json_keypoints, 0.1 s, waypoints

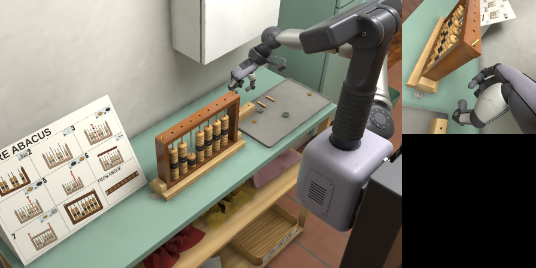R 515 -196 169, -1 1 -100, 44 90 0, 14, tips 14 20 90, 14 58 92, 5 37 62, -8 34 56. Base. Camera -277 762 1086, 54 -52 -66, -70 -71 0
{"arm": {"points": [515.7, -196.8, 288.6, 507.6, -211.5, 168.5, 522.5, -180.8, 168.6], "thumb": [14.2, 20.5, 90.4], "index": [14.1, 58.0, 91.7], "middle": [5.2, 36.5, 62.4], "ring": [-8.1, 33.8, 55.8]}, "base": [0.0, 0.0, 0.000]}

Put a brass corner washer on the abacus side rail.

{"arm": {"points": [514.5, -217.1, 259.4, 510.1, -233.7, 139.4, 518.9, -200.6, 139.4], "thumb": [14.0, 20.7, 90.1], "index": [13.6, 58.1, 91.5], "middle": [5.2, 36.8, 62.8], "ring": [-9.1, 33.7, 55.2]}, "base": [-0.4, -0.1, 0.000]}
